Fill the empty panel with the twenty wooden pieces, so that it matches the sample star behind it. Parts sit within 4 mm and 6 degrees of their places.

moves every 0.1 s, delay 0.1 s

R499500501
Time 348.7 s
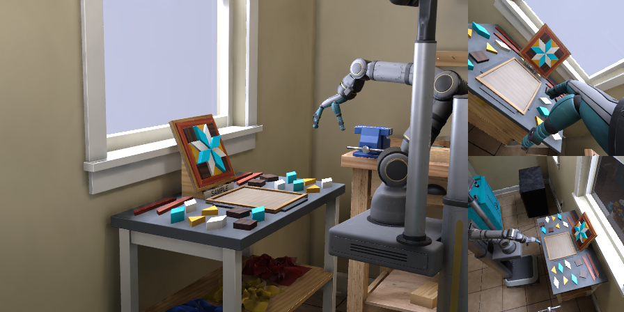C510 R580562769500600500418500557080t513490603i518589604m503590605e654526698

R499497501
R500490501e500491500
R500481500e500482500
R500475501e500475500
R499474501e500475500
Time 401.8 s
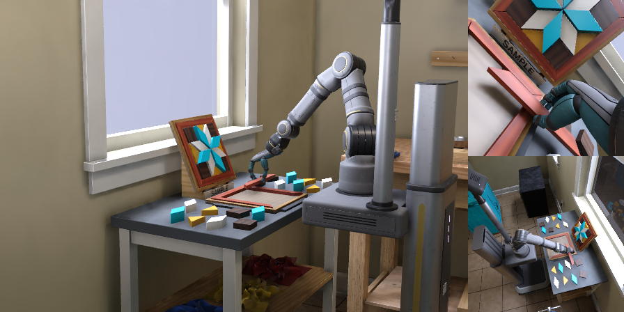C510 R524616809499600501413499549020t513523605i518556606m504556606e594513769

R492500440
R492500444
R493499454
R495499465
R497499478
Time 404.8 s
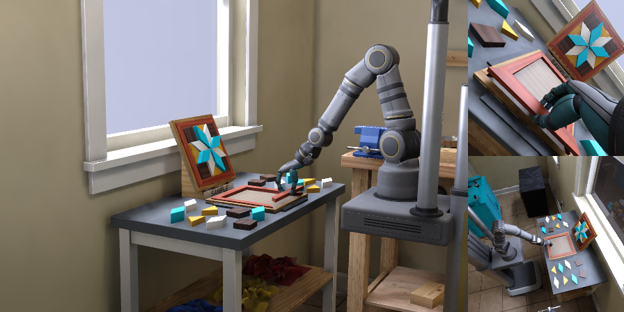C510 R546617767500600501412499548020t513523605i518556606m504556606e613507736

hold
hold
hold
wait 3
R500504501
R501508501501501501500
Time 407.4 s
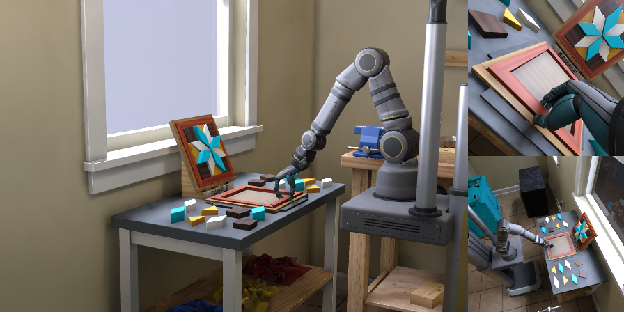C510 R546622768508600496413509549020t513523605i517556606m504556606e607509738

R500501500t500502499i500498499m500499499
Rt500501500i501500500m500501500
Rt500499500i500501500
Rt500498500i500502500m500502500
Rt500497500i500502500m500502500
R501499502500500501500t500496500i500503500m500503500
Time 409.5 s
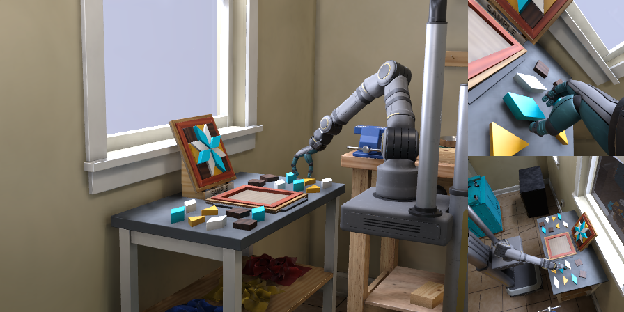C510 R567614833500600500421500561044t513511605i518568606m504567606e632523769

R517505549500504500500
R512509537501503500500
R508511524501502500500
R503508512
hold
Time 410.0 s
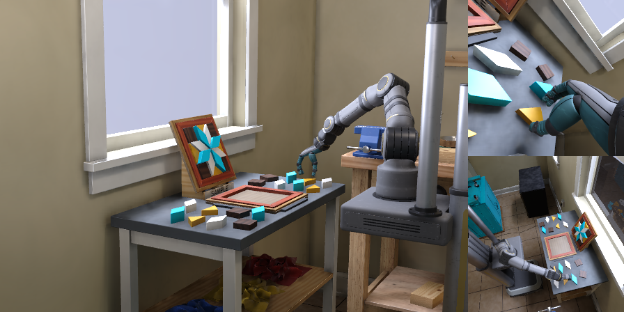C510 R573617849500600500424500565044t513511605i518568606m504567606e633533777

hold
hold
R500500500
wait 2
R499506500
R498511500
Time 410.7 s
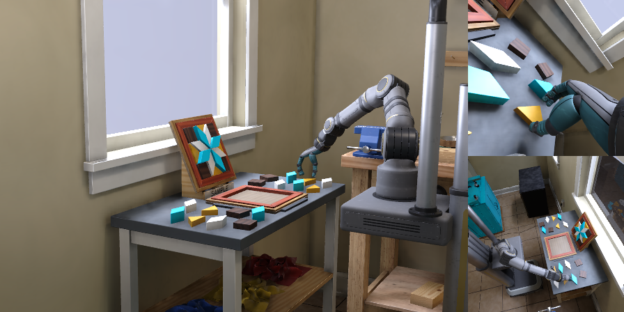C510 R573618849500600500424500565044t513511605i518568606m504567606e632533777

R498515500
R499513500
R500509500
hold
hold
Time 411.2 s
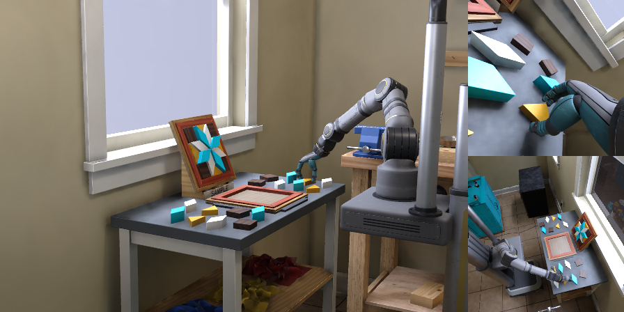C510 R572623849500600500424500565044t513511605i518568606m504567606e632536779

hold
Rt500504500i500497500m500496500
Rt500506500i500494500m500494500
hold
Rt500505500i500493500m500494500
Rt500505500i500493500m500494500
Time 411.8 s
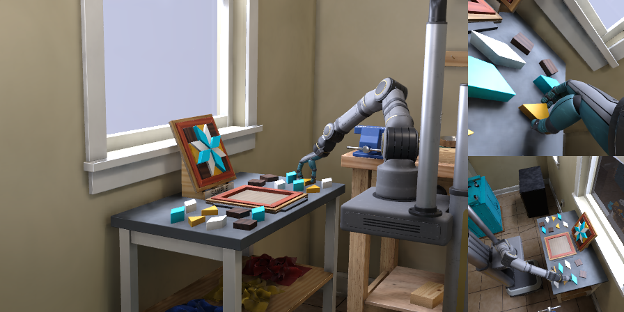C510 R572623849500600500424500565032t513516605i518561606m504561606e632536779

Rt500502500i500492500m500494500
Rt500503499i500497499m500499499
Rt500505499i500498499m500499499
R500498500
R500487500
R499474499
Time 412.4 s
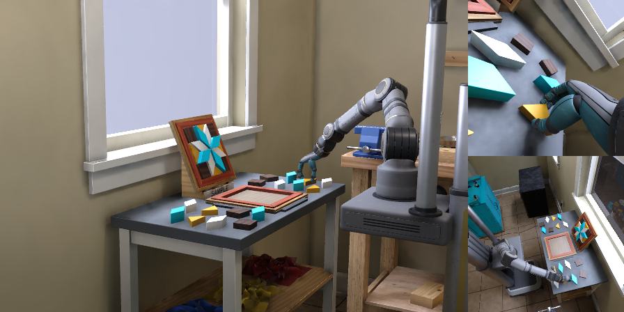C510 R572622849500600500424500565029t513517605i518559606m504559606e632535779

R498459496
R495453489500499500500
R488460473500498500500
R482473458500497500500
R477487448499496500500
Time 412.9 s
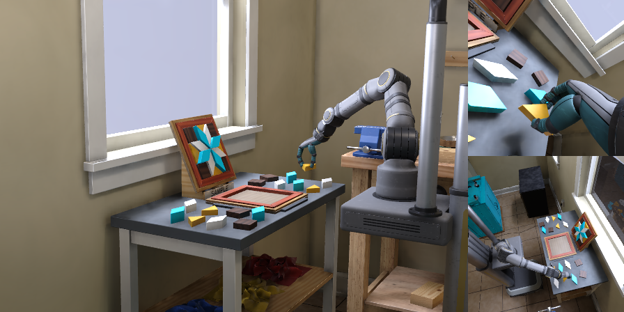C510 R569605840500600501422499563029t513517605i518559606m504559606e632523769

R476494446499496500500
R475499445499496500500
R476500444500496500500
R476500444500496500500
R476500445500496500500
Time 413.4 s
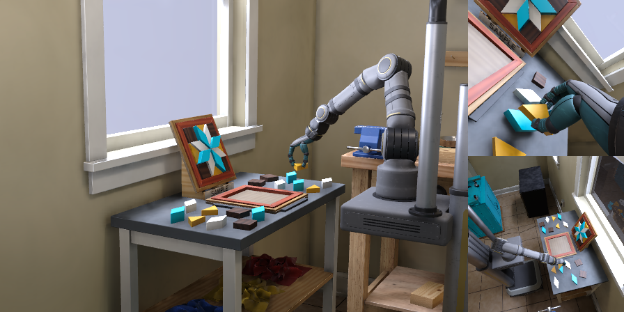C510 R559604817500600501419499559029t513517605i518559606m504559606e627513756

R475500445499496500500
R475500445499496500500
R475500445499496500500
R476501445500496500500
R477504447499496500500
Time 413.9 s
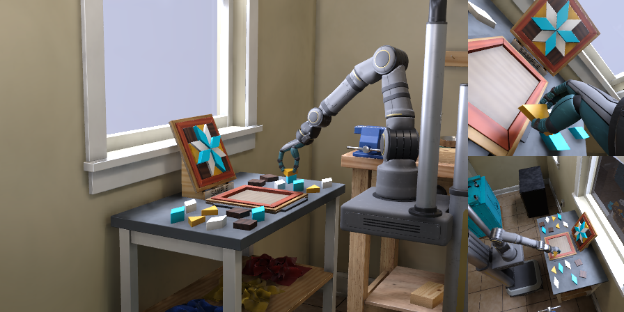C510 R547604789499600501415499553029t513517605i518559606m504559606e620507742

R478508450499496499500
R482515461
R487522473500498500500
R491526483500498501500
R496526491
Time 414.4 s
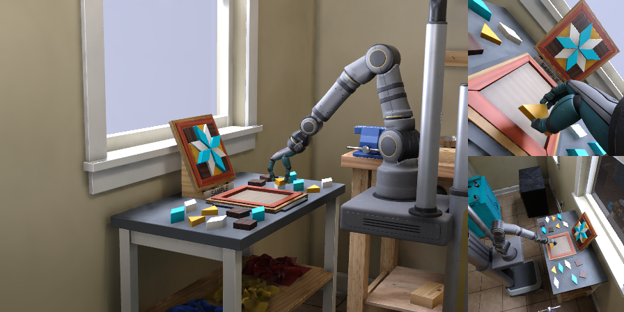C510 R540610773500600500413500550029t513517605i518559606m504559606e611507735

R499521497
R500512500
R500505501t501505499i499497499
hold
hold
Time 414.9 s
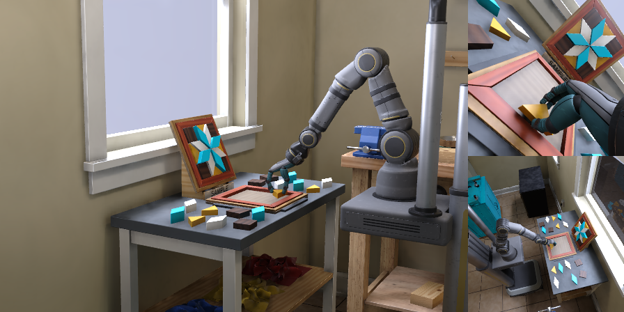C510 R539617772499600500413500549029t513517605i518558606m503559606e606509736

hold
hold
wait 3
R500502500502499498500
R499504500504497498500
R499507500504497498500
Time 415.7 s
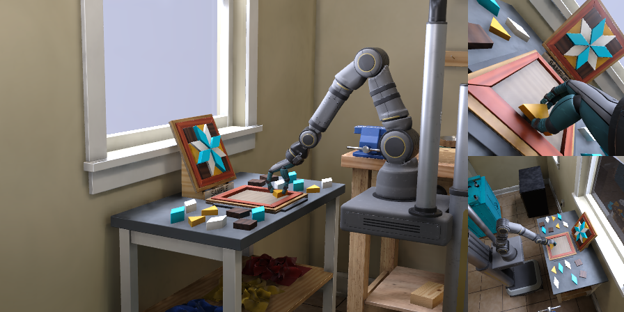C510 R540617772501600501413500548029t513517604i518559605m503559606e605509735

R500509501
R502508500
R503504499
hold
hold
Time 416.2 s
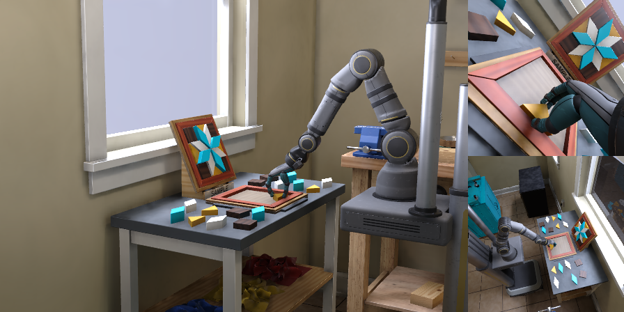C510 R540620771502600504412499547029t513517604i518559605m503560606e602510734

R501500500
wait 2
Rt500502500i500498500m500499500
R500501500t500499500i500499500m500499500
Ri500501500m500501500
Rt500498500i500502500m500502500
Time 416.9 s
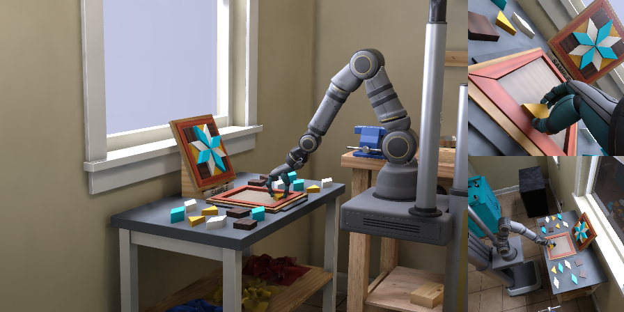C510 R540620771502600504411499547031t513517604i518560606m503560606e602510734

Rt500497500i500502500m500503500
R501498501t500496500i500503500m500503500
R504489505497502501500t500490500i500509499m500509499
R508479511496506502500t500489500i500511499m500510499
R517479523496512502500t500493500i500508500
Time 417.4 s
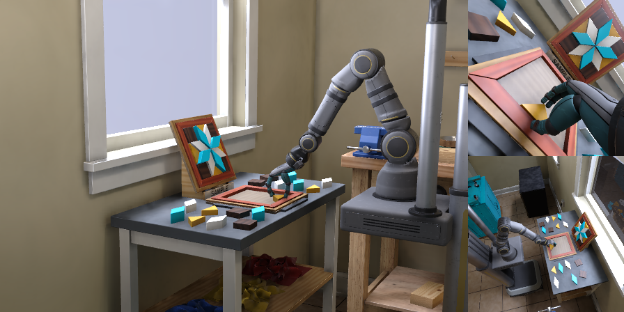C510 R541618772501600502412500548044t513510604i518567605m503568606e606509735

R525487533498517501500
R531496539499521500500
R532499541500522500500
R532499541500522500500t500501500
R533499543501522499500
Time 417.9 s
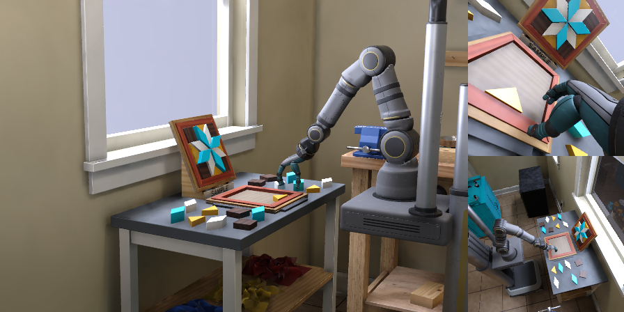C510 R554614789499600499432500573054t513505604i518573606m503573605e610508735

R533500543501522499500
R533500542501522499500
R533500542500522500500
R532500541500522500500
R530502539500521500500
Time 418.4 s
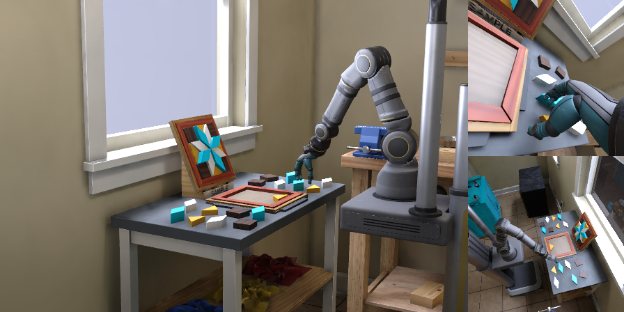C510 R568614806500600499458500591054t513506604i518573606m503573605e605509737

R527504534501519500500
R520508526501514500500
R513512517501509499500
R506510509500504499500
R502505504
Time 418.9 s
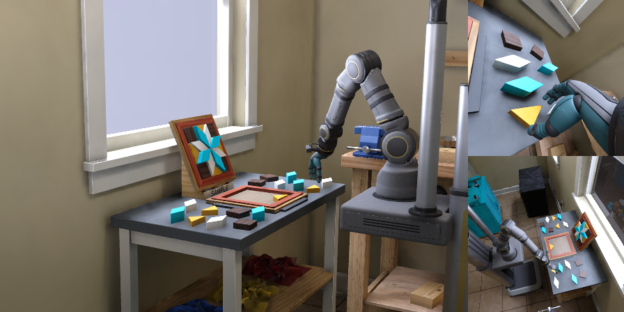C510 R578617819500600500481500598054t513506604i518573606m503573605e599513742

hold
hold
R500500500
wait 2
R499506500
R499512501500499501500
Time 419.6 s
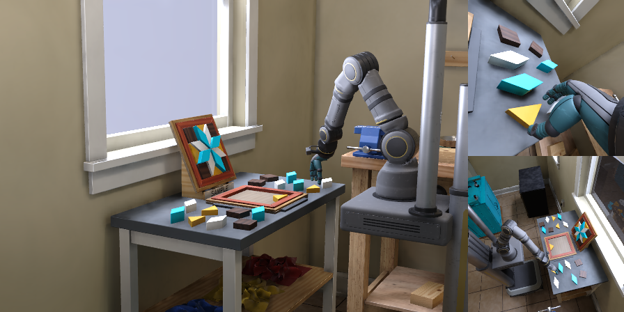C510 R578618819500600500481500598054t513506604i518573606m503573605e599514742

R499515501
R500513501
R500508500
R500504500
hold
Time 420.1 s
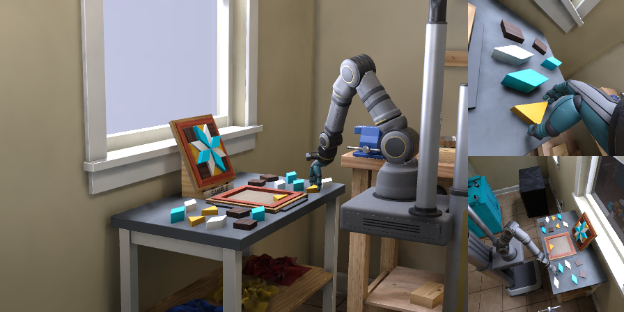C510 R578623819499600500481500598054t513506604i518573606m503573605e598516746

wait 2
Rt500506500i500496500m500495500
hold
Ri500496500m500495500
Rt500504500i500495500m500495500
Rt500507500m500498500
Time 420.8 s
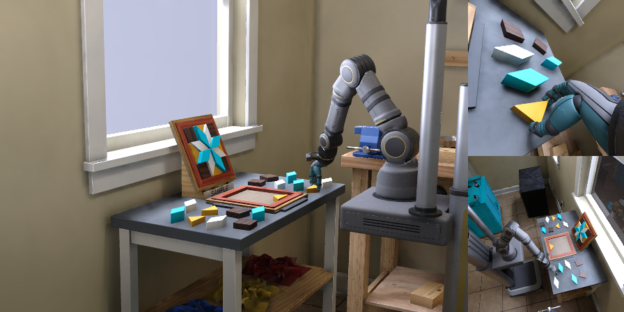C510 R577623819499600500481500598044t513511604i518569606m503568605e598516746

Rt501523496i499486498m500494499
Rt503535489i499478495m501490498
Rt503527492i499481496m501492498
R500492500t503520494i498482496m501492498
R499479499500499499500t502512497i497486497m501496499
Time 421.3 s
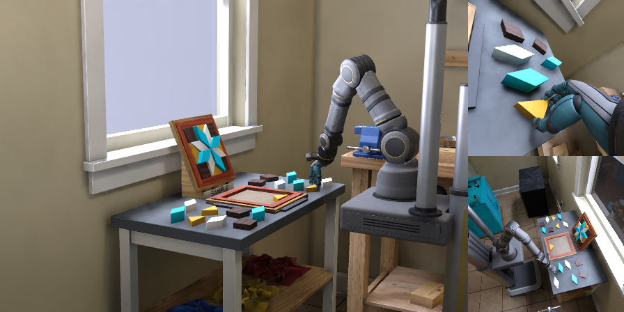C510 R577623819499600500481500598033t512519604i520567606m502563604e598516745

R492470494501495499500t501508499i497489499m501498500
R482470486500488499500t501506499i498492499m501500500
R473478480500482500500t501504499i498493499m501501500
R469488477500479500500t501503500i498494500m501502501
R468495475500478500500t501502500i498495500
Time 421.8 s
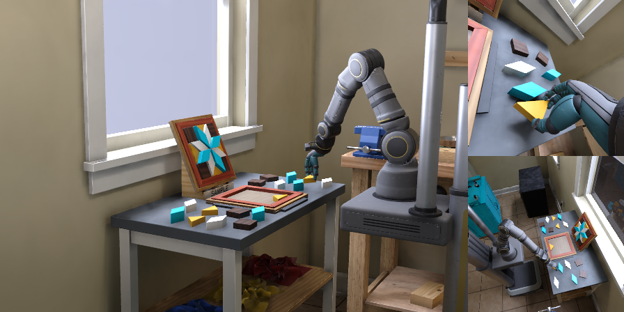C510 R571612814500600500465500594035t513516604i519567606m502562604e606510739

R467499474500478500500t500501500m501502501
R467500475500478500500i498496499
R467500475500478500500t500501500m501502500
R467500475499478500500t500501500
R467500474499478501500
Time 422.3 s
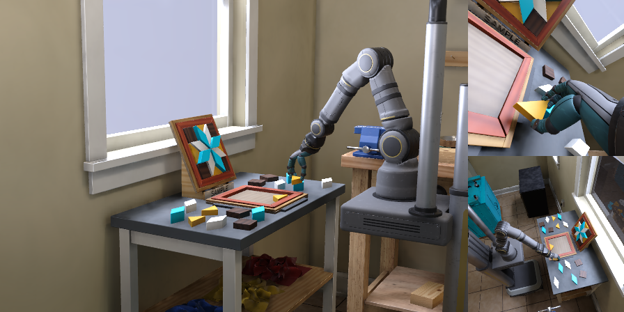C510 R556612802501600501435500576036t513515604i519567606m502562605e611509742

R467500474499478501500t500501500i499497500
R467500475499478501500
R466499475500478500500
R466500475500478500500m501502501
R467500474499478500500
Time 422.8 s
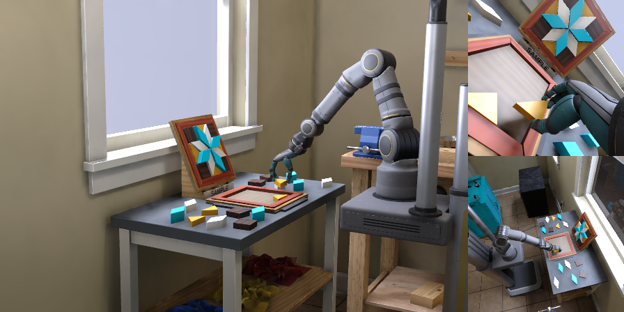C510 R541611790500600501413500549037t513515605i519568606m502562605e613511750

R468501475499478501500
R468500475499478501500e500516527
R467500475500478501500
R467500475500478500500
R467500475500478500500
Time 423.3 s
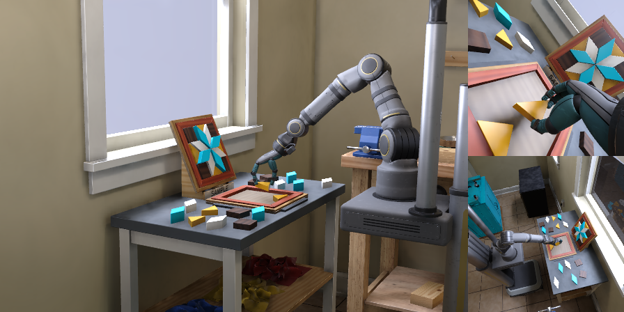C510 R524612777500600501401500512037t513515605i519568606m502563605e612518760

R469502476499479500500
R471505478499481501500
R477510482500484501500
R484514487500489500500
R491513493500493500500
